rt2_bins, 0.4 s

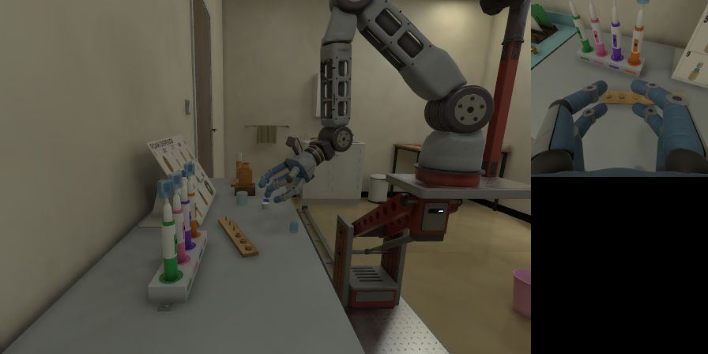R 274 -518 151, 33 -77 -55, -92 -39 0, 31, tips 19 -24 147, 18 23 146, -18 26 146, -18 -27 146. Camera 1013 -575 347, -98 6 -21, 5 100 2

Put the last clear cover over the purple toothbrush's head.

0 86 173 86 127 128 148 191 128 128 128 128 128 128 128 128 128 128 128 128
